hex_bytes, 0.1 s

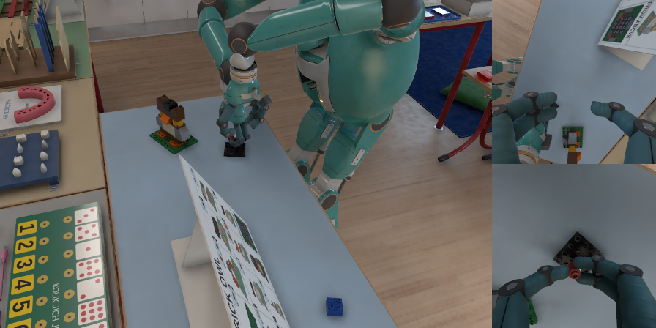R -19 773 1001, 0 100 1, 66 1 -75, 6, tips 0 -14 129, 12 8 130, -12 9 131. L 6 602 827, -1 100 0, -74 0 -67, 43, tips 0 31 130, 12 -30 131, -12 -30 131. Base. Camera 804, 2 65 76, 100 -3 0

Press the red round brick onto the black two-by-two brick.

8127F88307A37DE821FFF800800800800800800800800800800800800800800800A6E800800800800800800800800800800800800
